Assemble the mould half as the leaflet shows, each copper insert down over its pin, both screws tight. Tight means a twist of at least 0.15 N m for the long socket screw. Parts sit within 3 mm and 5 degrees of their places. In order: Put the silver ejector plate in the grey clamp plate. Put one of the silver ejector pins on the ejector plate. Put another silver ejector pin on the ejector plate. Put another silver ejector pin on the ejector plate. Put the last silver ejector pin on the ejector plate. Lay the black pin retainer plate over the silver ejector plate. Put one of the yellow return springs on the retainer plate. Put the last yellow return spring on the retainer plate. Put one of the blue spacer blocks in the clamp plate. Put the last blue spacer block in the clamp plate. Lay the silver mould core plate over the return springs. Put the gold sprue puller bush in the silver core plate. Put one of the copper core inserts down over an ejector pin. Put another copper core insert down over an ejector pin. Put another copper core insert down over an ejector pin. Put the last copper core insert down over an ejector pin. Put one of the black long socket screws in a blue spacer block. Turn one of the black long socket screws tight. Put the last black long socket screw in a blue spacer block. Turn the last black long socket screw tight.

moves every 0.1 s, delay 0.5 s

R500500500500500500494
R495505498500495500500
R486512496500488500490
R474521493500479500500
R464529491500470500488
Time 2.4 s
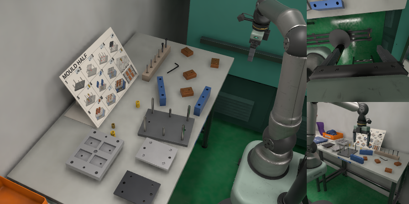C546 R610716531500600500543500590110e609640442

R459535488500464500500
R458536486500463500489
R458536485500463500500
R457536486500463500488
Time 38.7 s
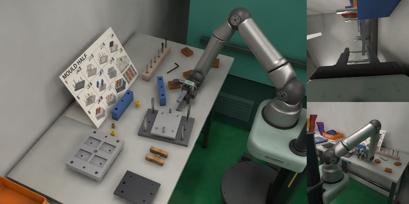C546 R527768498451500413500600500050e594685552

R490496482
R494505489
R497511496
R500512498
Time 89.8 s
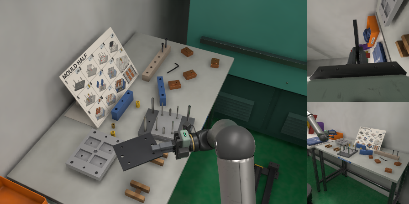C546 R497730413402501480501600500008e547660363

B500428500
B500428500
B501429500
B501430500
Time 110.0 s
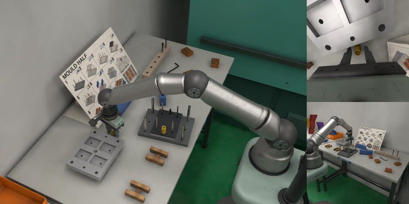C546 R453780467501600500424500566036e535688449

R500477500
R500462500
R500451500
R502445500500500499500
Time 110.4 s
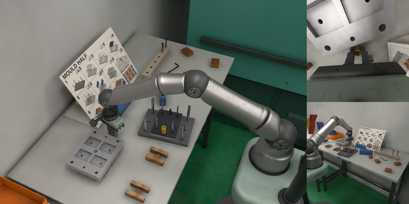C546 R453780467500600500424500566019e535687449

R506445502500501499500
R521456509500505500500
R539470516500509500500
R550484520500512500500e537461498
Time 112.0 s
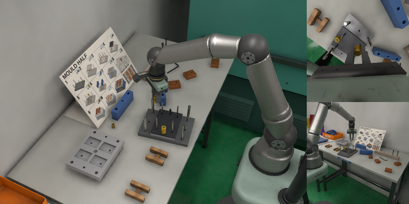C546 R507745488500600501459499591019e579647447

hold
hold
hold
hold
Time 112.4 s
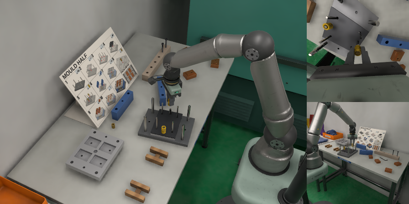C546 R518758492500600501467500594019e578648449

hold
R500504500
R500508500499500500500
R500510500
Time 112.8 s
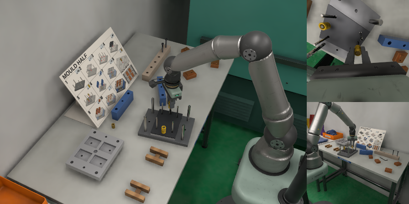C546 R518760492500600501467499594019e578648450

R500512501
R500515500
R500517500
R500514500
R500510500
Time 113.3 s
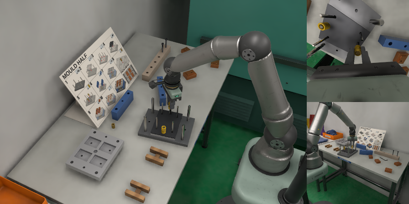C546 R518762492500600500467500594019e576649451

hold
R500501500
hold
hold
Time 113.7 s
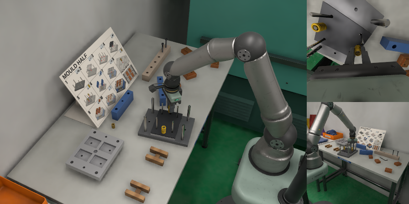C546 R518769492500600500467500594018e573651453

R500500500500500500512
hold
hold
hold
R500494500
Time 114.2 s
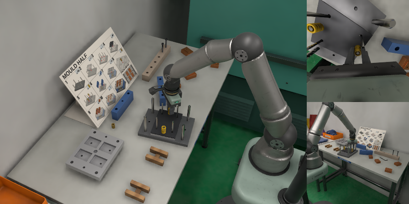C546 R518771492500600500467500594018e573652453

R500484500
R499472500
R497460501500499500500
R484459504500494500504
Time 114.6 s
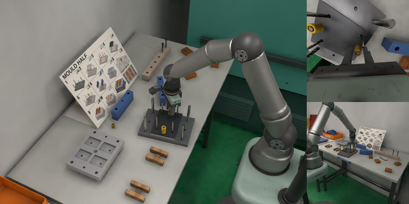C546 R518771492500600500467500594030e573652453

R466468510500486500500
R451482515500481499504
R445493517500479499500
R442500518500477500504
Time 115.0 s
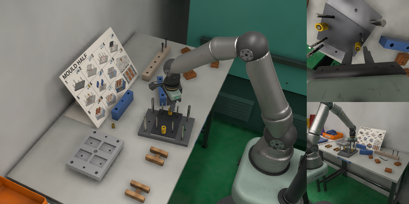C546 R517762492500600500467500594030e576650451

R441502518500477500500
R442503518501477500504e458542519
R443506518501478501500e457549518
R449517515500480501500
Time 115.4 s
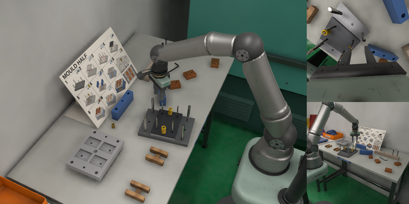C546 R498749498501600500443501582038e569655455

R461533512500485501500
R476537508500491501500
R489531503
R497520501501499501500
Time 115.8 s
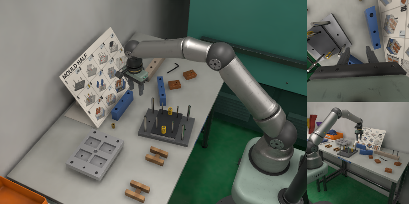C546 R473750506501600500419501558046e550674464

R500509500
R500502500500500500500
hold
hold
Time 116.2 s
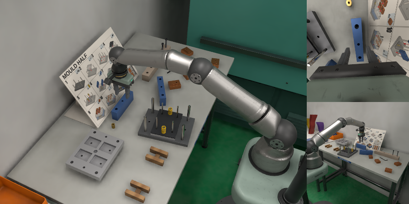C546 R461762510501600500411501545046e541689469

R500510499
R500521499
R500524499
R501520500
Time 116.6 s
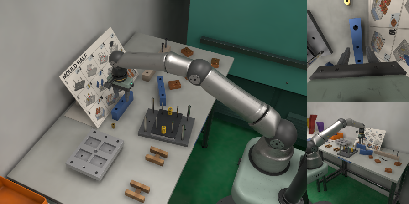C546 R461766510501600500411500545046e540691469

R501513500
R500506500500500500460
R500501500500500500460
R500500500500500500471
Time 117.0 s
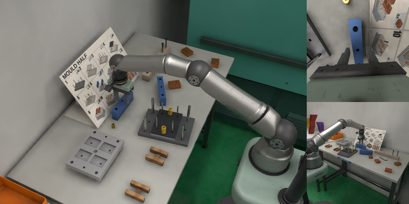C546 R461773510501600500411501545046e539693470

hold
R500498500
R501490499
R503478497500499500500
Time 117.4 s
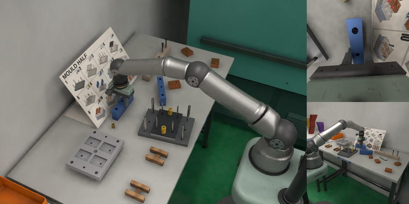C546 R461776510501600500411500545030e539694470

R513466490500498501500
R524458482500497501500
R532457475500495500500
R535461472500495499500
R537463471500495499500
R538463471500495500500
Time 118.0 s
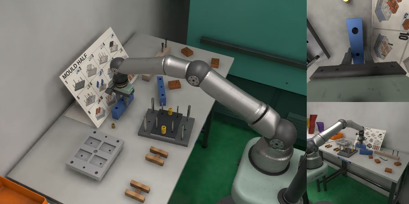C546 R462773509501600500410501544030e540692470

R536465471500495500500
R533471474500495499500
R522489483
R511505492499498500500
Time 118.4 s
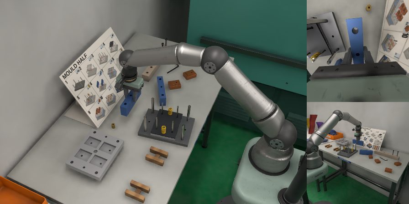C546 R477754498500600501407500538030e557665460

R503508497499499500500
hold
hold
hold
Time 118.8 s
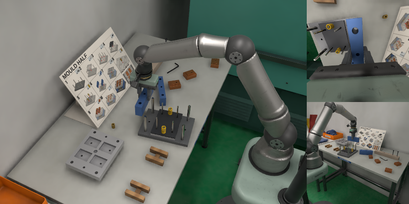C546 R491742486500600501405500530030e571653453

hold
R500500500
R500501501
R500502501
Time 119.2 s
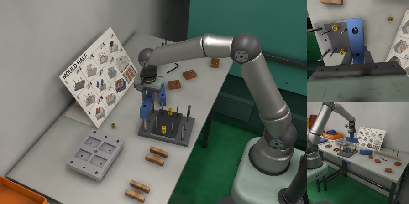C546 R493745485500600500404500530030e571653453

R500503500
R500504500
R500503500
R501503500
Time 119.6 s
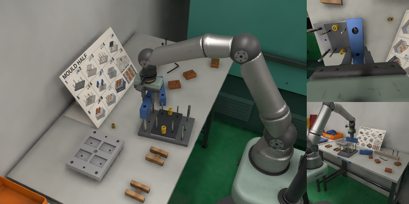C546 R493745485501600500404500530030e571653453

R500504500
hold
hold
hold
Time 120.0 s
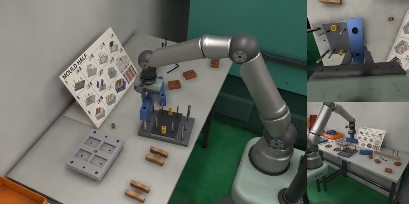C546 R493748485501600500405500530030e570653453

R500510500
R500522500
R500531500
R500533500
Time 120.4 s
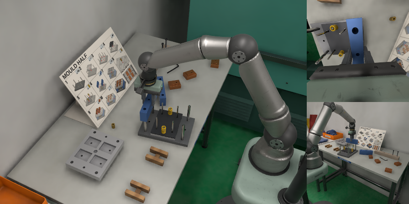C546 R493749485501600500405501530030e569654454

R500531500
R500525500
R500517500
R500511500
